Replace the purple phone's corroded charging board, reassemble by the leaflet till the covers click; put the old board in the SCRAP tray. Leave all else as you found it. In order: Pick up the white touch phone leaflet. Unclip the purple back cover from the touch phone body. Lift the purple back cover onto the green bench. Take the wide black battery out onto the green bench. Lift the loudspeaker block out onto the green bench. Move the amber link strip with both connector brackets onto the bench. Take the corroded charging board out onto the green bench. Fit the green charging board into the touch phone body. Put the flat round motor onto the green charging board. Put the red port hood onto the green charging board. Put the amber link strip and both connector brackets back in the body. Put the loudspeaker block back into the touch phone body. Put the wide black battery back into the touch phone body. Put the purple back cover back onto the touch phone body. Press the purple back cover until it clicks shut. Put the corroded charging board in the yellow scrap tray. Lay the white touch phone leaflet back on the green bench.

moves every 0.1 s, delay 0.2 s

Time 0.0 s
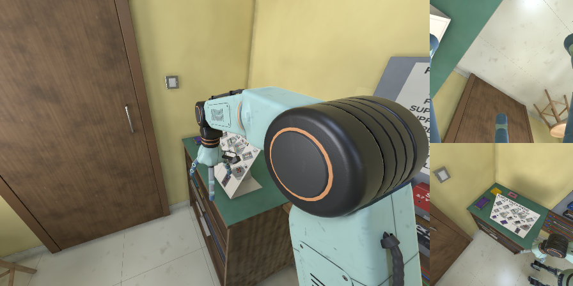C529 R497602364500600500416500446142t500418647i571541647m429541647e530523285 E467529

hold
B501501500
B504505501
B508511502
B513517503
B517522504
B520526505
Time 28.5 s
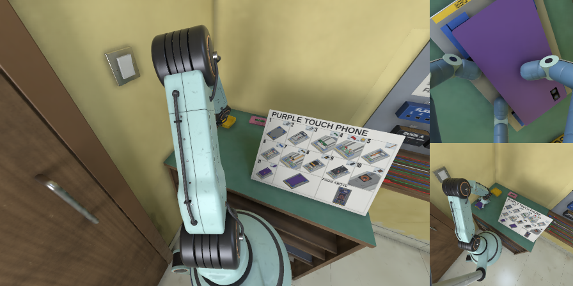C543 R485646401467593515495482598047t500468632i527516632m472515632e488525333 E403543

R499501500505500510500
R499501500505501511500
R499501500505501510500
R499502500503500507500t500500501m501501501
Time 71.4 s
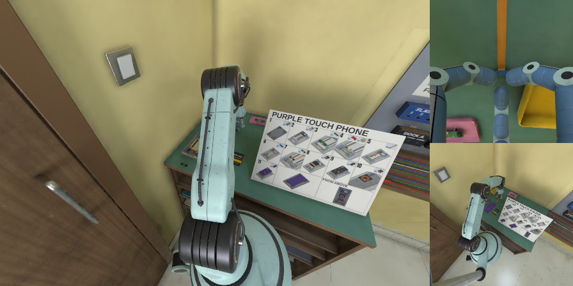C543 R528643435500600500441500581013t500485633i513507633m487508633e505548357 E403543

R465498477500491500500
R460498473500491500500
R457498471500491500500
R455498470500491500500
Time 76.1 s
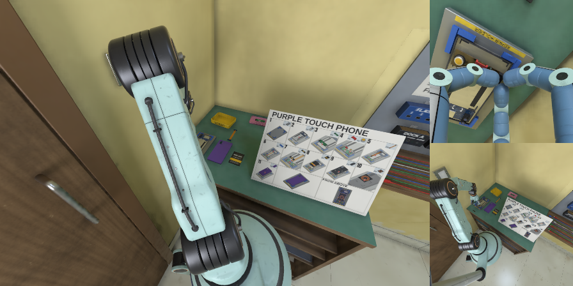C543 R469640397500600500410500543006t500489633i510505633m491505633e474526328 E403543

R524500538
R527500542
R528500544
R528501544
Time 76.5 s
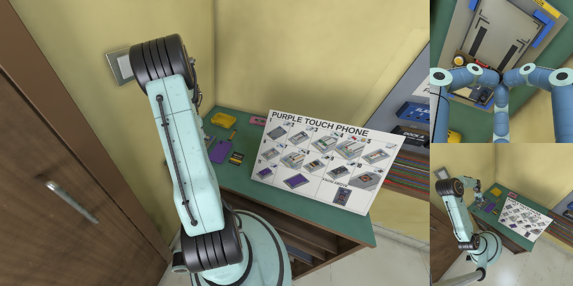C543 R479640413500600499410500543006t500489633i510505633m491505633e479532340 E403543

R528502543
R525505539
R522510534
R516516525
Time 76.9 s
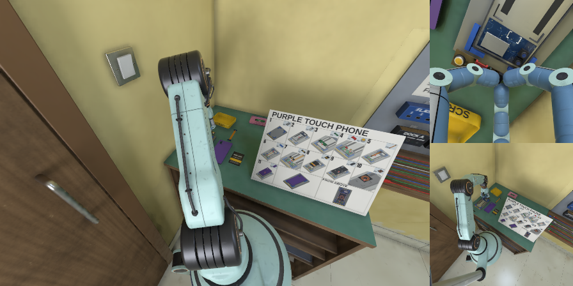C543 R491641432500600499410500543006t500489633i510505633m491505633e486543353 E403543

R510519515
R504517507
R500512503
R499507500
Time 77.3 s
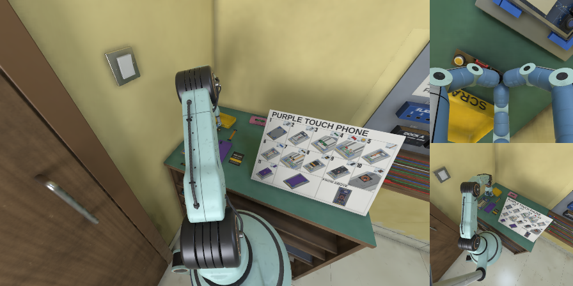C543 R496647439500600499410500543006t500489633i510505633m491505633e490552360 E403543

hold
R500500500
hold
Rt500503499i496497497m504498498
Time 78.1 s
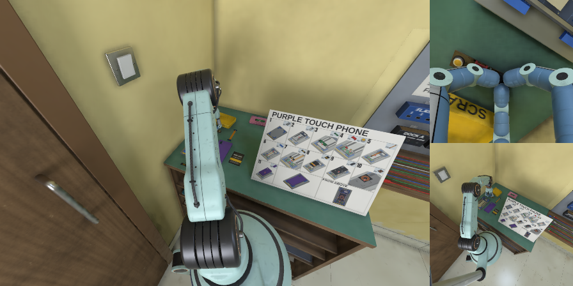C543 R496650440500600500410500543006t500489633i510506633m490506633e489552360 E403543

Rt500498500i503501500m497501500
hold
hold
Ri500500499
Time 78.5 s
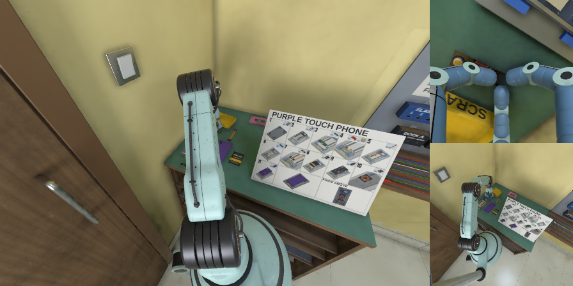C543 R496650440500600500410500543014t500485633i513507633m487507633e489552360 E403543

hold
R500499500
R500495500
R500490500
R500486500
R500485500
R500490500
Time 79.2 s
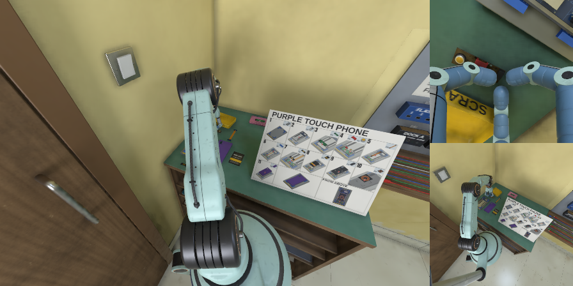C543 R496647440500600500410500543014t500485633i513507633m487507633e489551359 E403543

hold
R500500500
hold
R501499500
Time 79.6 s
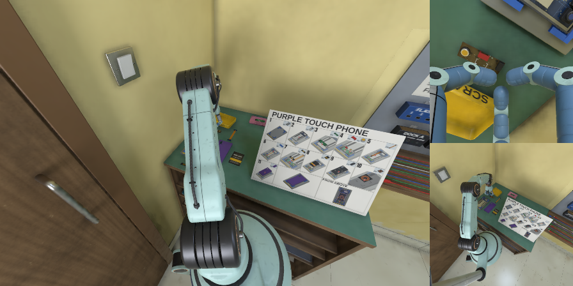C543 R496643439500600500410500543014t500485633i513507633m487507633e490550359 E403543

R504497501501500500500
R509494503502499499500
R518495505502499499500
R527498508503499499500
R536500512503500499500
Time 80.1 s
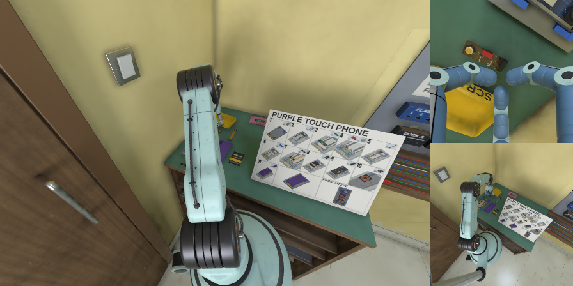C543 R499641441501600502409500542014t500485633i513507633m487507633e491549359 E403543

R542500514503500498500
R546501514503499498500
R548500515504499498500
R549500515504499498500
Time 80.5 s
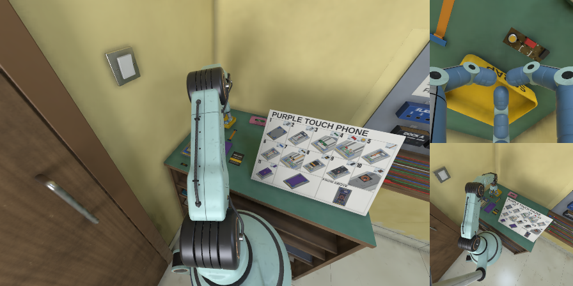C543 R517641447503600506409500541014t500485633i513507633m487507633e500553361 E403543

R550500515504499498500
R550500516504500498500
R548500516504500498500
R544500514503499498500
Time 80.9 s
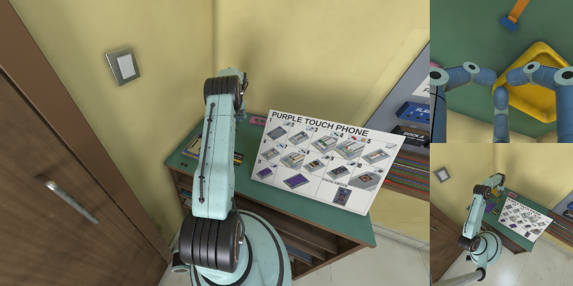C543 R536641453505599511408500540014t500485633i513507633m487507633e512561365 E403543

R539500512503499498500
R532500510504499499500
R526500508504500499500
R519500506503500498500
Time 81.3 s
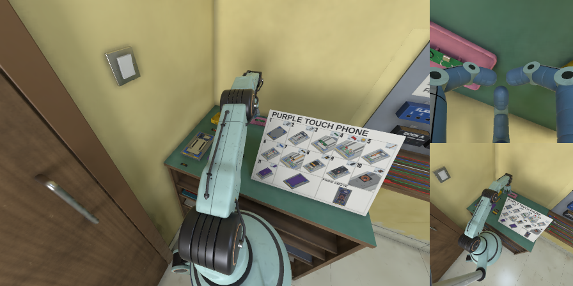C543 R556641459507598516408500539014t500485633i513507633m487507633e523572367 E403543

R512500505
R505500503
hold
R500500500
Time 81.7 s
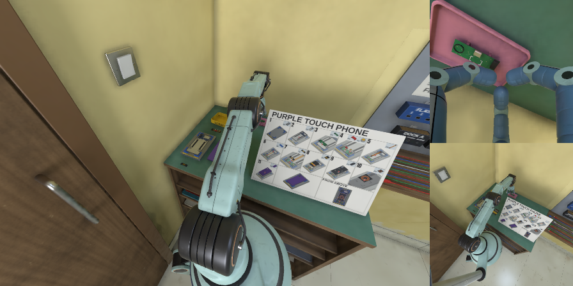C543 R562641461508598518408500539014t500485633i513507633m487507633e527577368 E403543

hold
R501502500
R503508500
R505513500
R504515500501500500500
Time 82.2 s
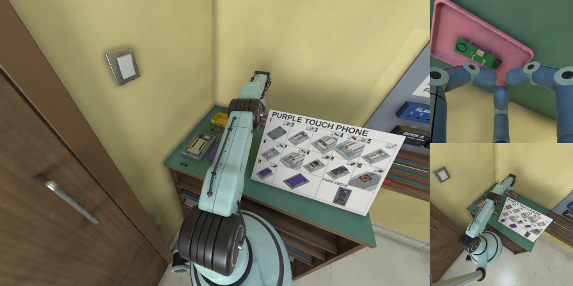C543 R563643461508598519408500539014t500485633i513507633m487507633e527578368 E403543

R502513500
R500507500
hold
hold
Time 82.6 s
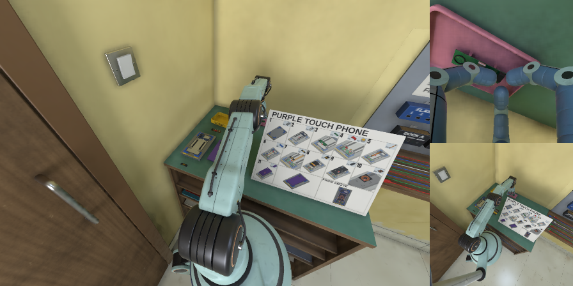C543 R564648461508598519408500539013t500485633i513507633m487507633e527578368 E403543

hold
Rt500505500i496498500m505497499
hold
Rt500505500i496498500m505498500
Rt500500499i499500499m501500499
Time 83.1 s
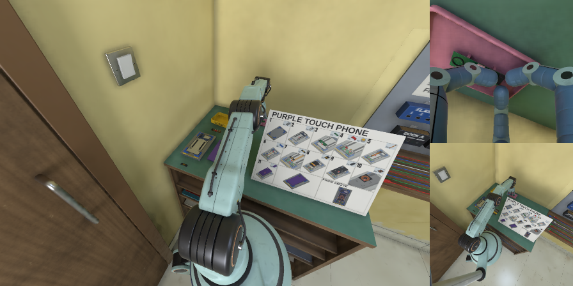C543 R564648461508598519408500539007t500489633i511506633m490506633e527578368 E403543

R500501500t500502498i497498497m504498497
Rt500503498i495497496m505497495
R500499500m505497496
R500496500
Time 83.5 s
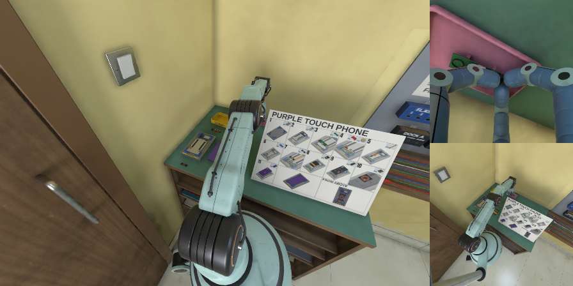C543 R564648461508598519408500539007t500490632i510506633m490506633e527578368 E403543

R500493500t500502498
R500492500
R500494500
Rt500502499i497499498m504498497
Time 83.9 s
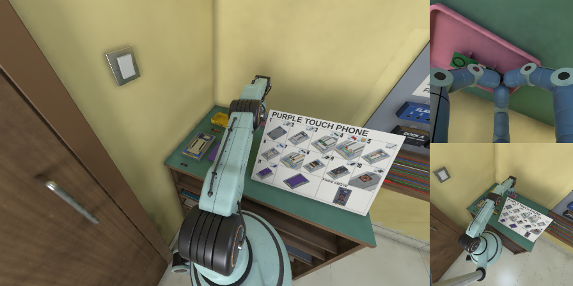C543 R564645461508598520408500539006t500489632i510506632m490505633e527578368 E403543

hold
hold
R498494498
R494490495
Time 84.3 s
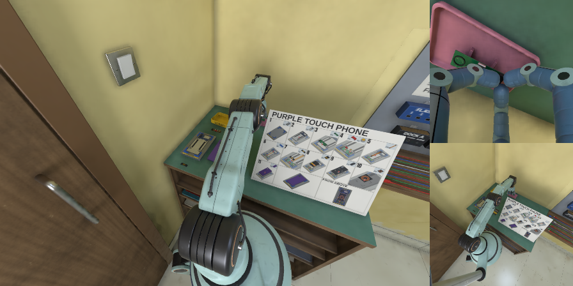C543 R564645461508598519408500539006t500489632i510506632m490505633e527578368 E403543

R486491487500501500500
R478495480
R471499474500501501500
R469505472499502501500i497498498m504498497
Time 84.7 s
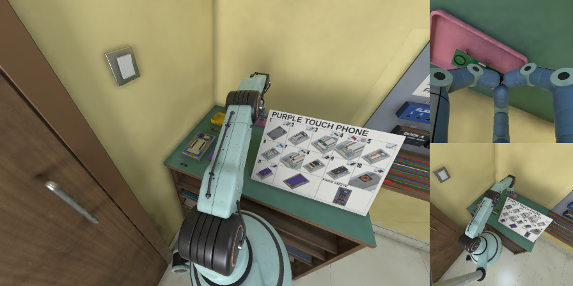C543 R556641455508598520408500540006t500489632i510506632m490505632e522564364 E403543

R476512477
R484519484499501500500t500503498i496497497
R492519492t500502499i497498498
R497515497m503498498
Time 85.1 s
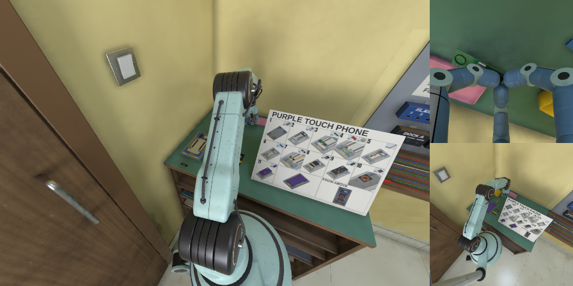C543 R547647446508598519409500542006t500489632i510506632m490505632e514552359 E403543

R499508500
hold
R500501500m504497497
hold
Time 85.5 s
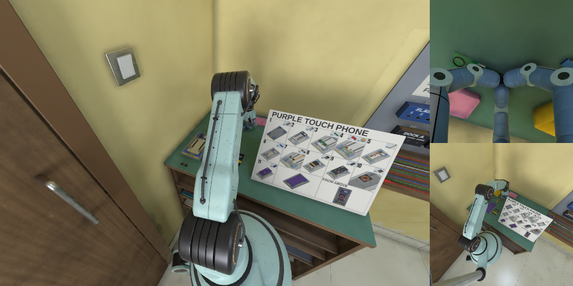C543 R547650446508598519409500542006t500489632i510506632m490506633e513553360 E403543

Rm503498497
Rt500501499i499499499m501499499
Rt500499500i501501500m499501500
Rt500497500i503502500m497502500
hold
R500500500501501500500m498501500
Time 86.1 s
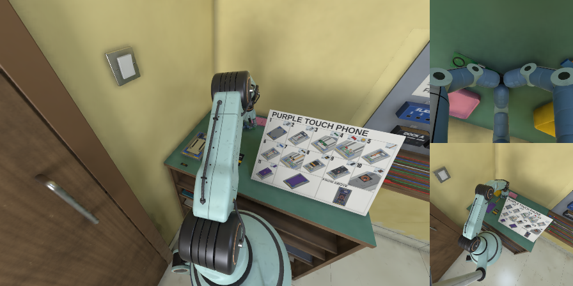C543 R547650445508598519409500542010t500487632i512507632m488507632e513553360 E403543

Rt500499500
R500499500500500500500
hold
hold
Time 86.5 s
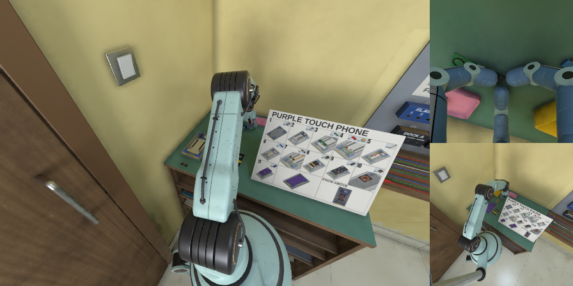C543 R547650446508598519409499542013t500486632i513508632m487507633e513553360 E403543

hold
R500495500
R500490500
R500486500
R500485500
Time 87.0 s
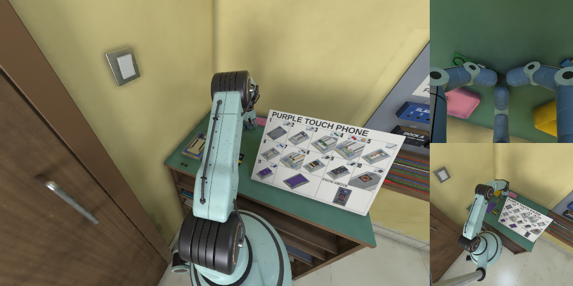C543 R547648446508598519409499542013t500486632i513508632m487507633e513552359 E403543

R500490500
R500496500
hold
hold
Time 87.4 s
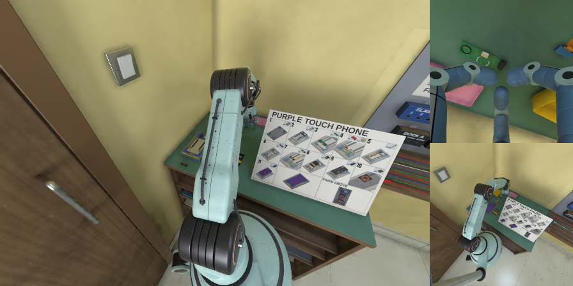C543 R547644446508598519409499542013t500486632i513508632m487507633e513550358 E403543

R500500501495499502500
R501499502489499505500
R501500502487499506500
R500501501488498505500
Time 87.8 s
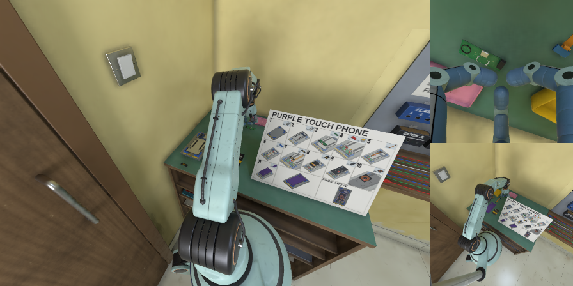C543 R547643446505599511409500542013t500486632i513508632m487507633e515555361 E403543

R500500500493499503500
hold
hold
hold
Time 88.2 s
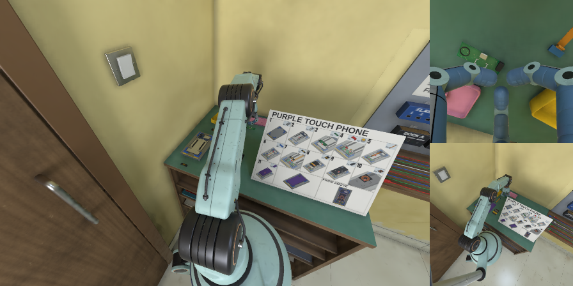C543 R547643446500600500409500540013t500486632i513508632m487507633e518564365 E403543

R500508500
R500514500
R500516500
R500513500
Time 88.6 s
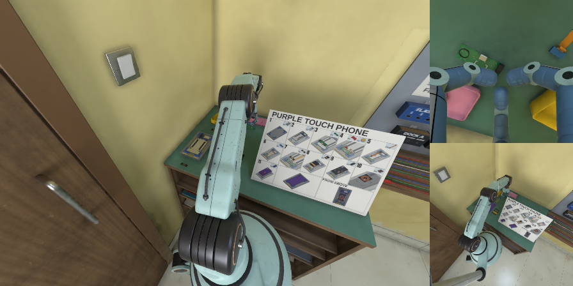C543 R547646446500600500409500540013t500486632i513508632m487507633e519564366 E403543

R500507500
hold
hold
R500500500t500505500i496498500m504498500
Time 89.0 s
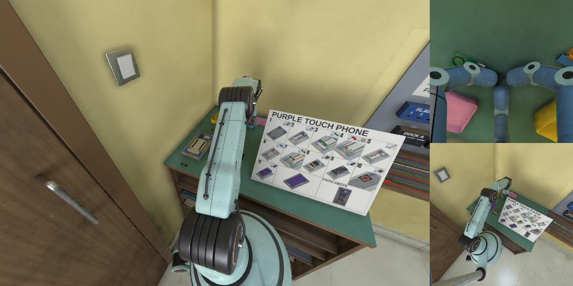C543 R547650446500600500409500540013t500486632i513508632m487507633e519566366 E403543

hold
Rt500505500i496498500m504498500
Rt500504500i496497500m504497500
Rt500501499i498498498m502498498
Rt500503497i495497496m505497496
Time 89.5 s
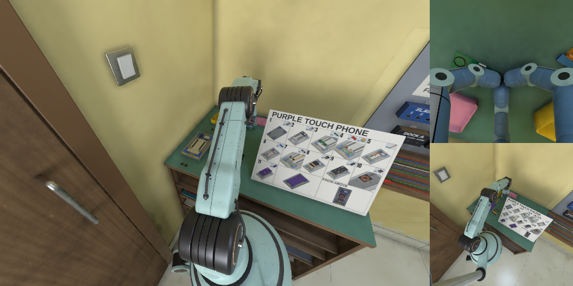C543 R547650446500600501409500540006t500490634i510506634m490506634e519566366 E403543

Rm505497495
R500498500
R500494500
R500492500
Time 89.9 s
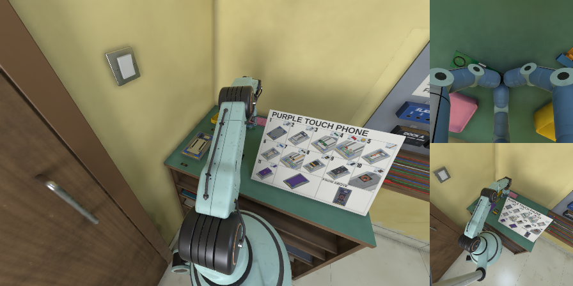C543 R547650446500600500409500540006t500490633i510506633m490506633e519566366 E403543

R500493500
R500496500
hold
hold
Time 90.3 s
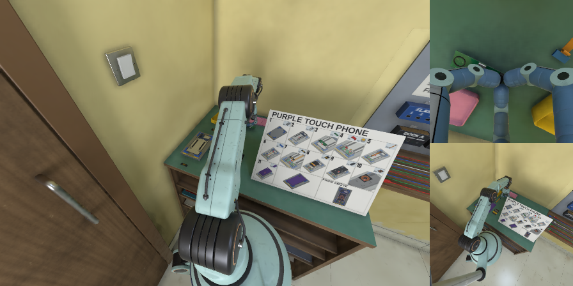C543 R547647446500600500409500540006t500490633i510506633m490506633e518564366 E403543

R500500500
R500499500
R498493499
R494487496
R485487490
R475489484
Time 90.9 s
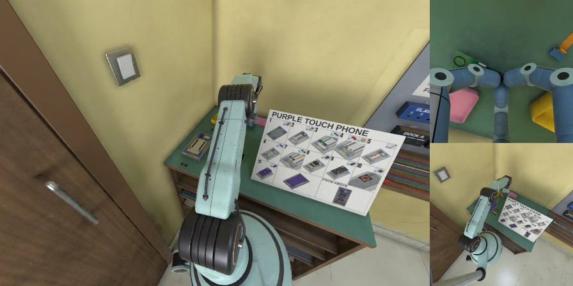C543 R545644445500600500409500540006t500490633i510506633m490506633e517562364 E403543

R466493478
R460497474
R456499472500501500500
R455499471
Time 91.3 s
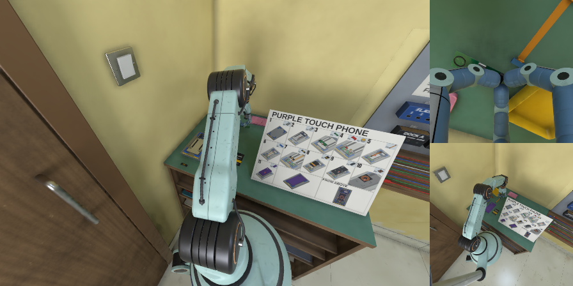C543 R532641436500600501409500540006t500490633i510506633m490506633e507548358 E403543

R454500470
R454500470
R455500471
R454499471500500500500
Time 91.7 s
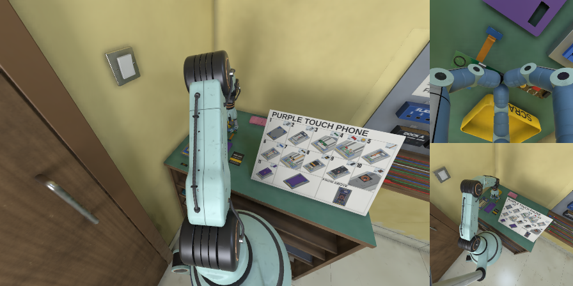C543 R510641421500600502409500541006t500490633i510506633m490506633e495536348 E403543

R454500471
R454500470
R455500471
R455500471500501500500
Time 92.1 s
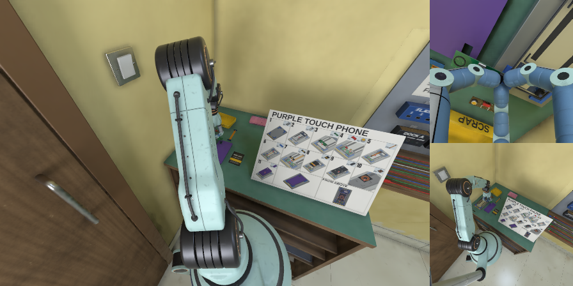C543 R490641408501600502409500542006t500490633i510506633m490506633e484529338 E403543

R458500473
R463501476
R470503481
R477504485
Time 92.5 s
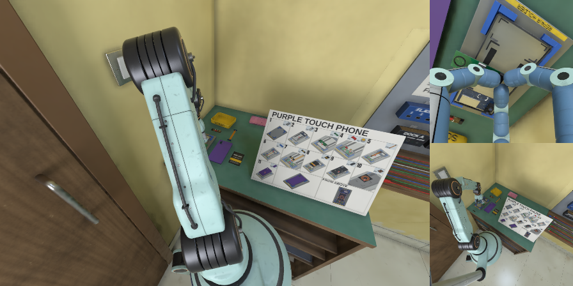C543 R474641398501600503409500542006t500490633i510506633m490506633e475525328 E403543

R486506491
R494508496
hold
hold
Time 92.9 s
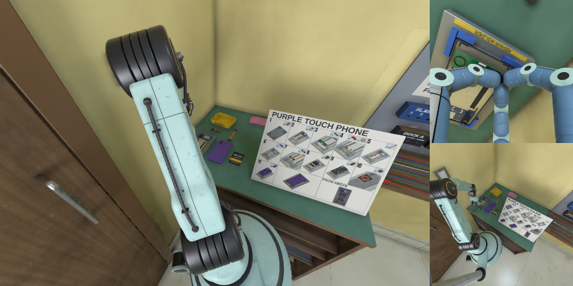C543 R467644394501600502409500542006t500490633i510506633m490506633e472525326 E403543

R500500500i495497496m504498497
hold
hold
R500502500498501501500
R500504500497502501500
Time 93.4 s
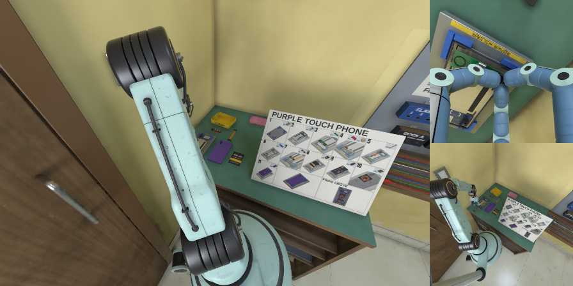C543 R467644394501600502409500542006t500490633i510506633m490506633e472525327 E403543

R500504501
R500503501499500500500
R501502500
R501502499499500499500
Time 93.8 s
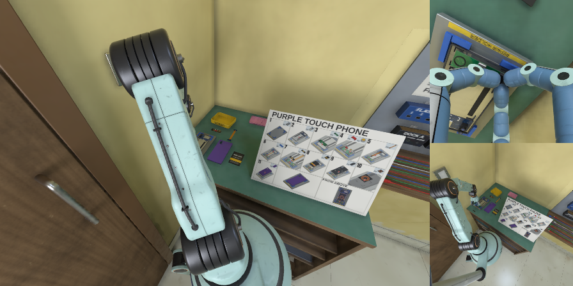C543 R467646394500600499410500544006t500490633i510506633m490506633e472527329 E403543

R501502498499500498500
R500502499499500498500
R500502499497500500500
R500502500495500502500
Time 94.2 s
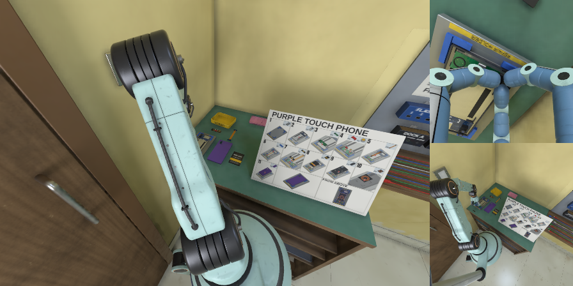C543 R468646393502600498410503544006t500490632i510506633m490506632e472527329 E403543

R500501500496500502500
hold
hold
R500501500
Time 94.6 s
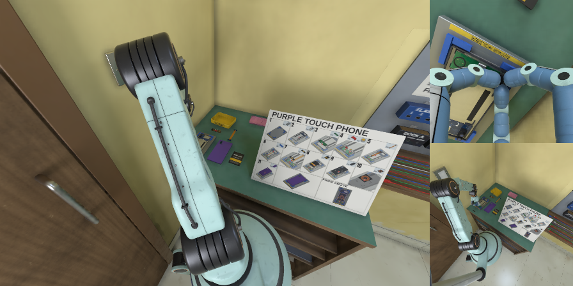C543 R467646393500600493410503544006t500490632i510506633m490506632e472528331 E403543

Rt500502498i496498497m503498498
Rt500501499i499499499m501499499
Rt500499500i501501500m499501500
Rt500497500i503502500m497502500
hold
Rt500497500m499501500
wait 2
